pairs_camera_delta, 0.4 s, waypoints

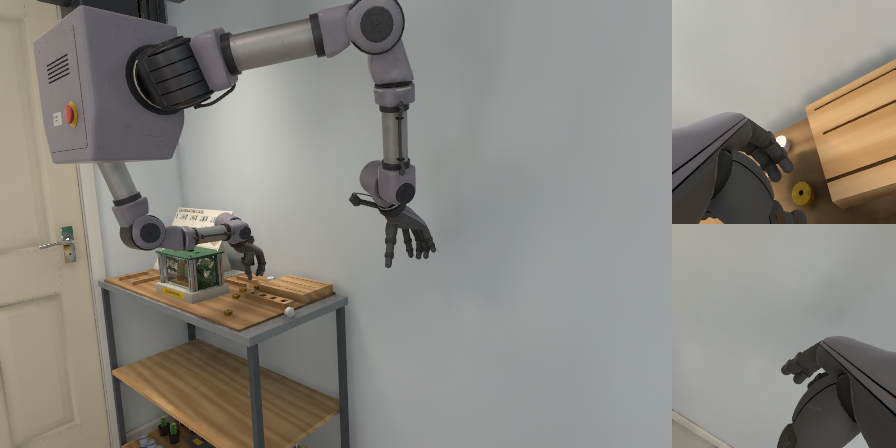R 161 83 1030, 4 99 14, 66 -13 74, 96, tips 15 -12 123, 26 105 124, 5 106 125, -16 106 122, -40 102 103. L -292 181 1528, 4 99 14, -43 15 -89, 38, tips 14 -21 124, 23 -74 125, 5 -73 125, -11 -40 66, -27 -37 60. Base. Camera 453, -4 -99 -14

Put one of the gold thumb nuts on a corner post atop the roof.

R: position x=+0 y=+0 z=+0 | L: position x=+6 y=+40 z=+17 grip=-1 thumb thumb_x=+0 thumb_y=+0 thumb_z=+0 index index_x=+0 index_y=+0 index_z=+0 middle middle_x=+0 middle_y=+0 middle_z=+0 ring ring_x=+0 ring_y=+0 ring_z=+0 little little_x=+0 little_y=+0 little_z=+0 | base forward=+0 left=+0 turn_left=+0.0
